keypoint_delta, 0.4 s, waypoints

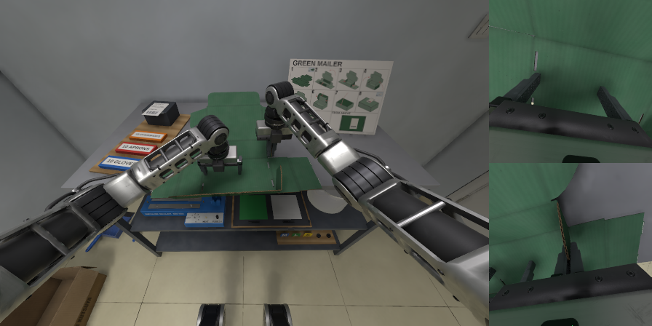R 94 395 440, 0 100 0, 100 0 6, 3. L -78 435 384, -1 97 22, 100 0 3, 110. Base. Head 0 46. Camera 452, 0 72 70, 100 0 0

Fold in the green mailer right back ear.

R481535454518496555508495543 L501512499503500496494500498 B500500500 E501499
